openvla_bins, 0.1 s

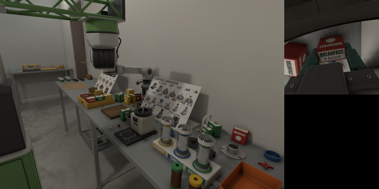R 39 19 1337, -1 95 30, 58 25 -77, 65. Base. Camera 483, 1 -95 -30

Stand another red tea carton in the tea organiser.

128 117 125 128 128 128 169 128 128 128
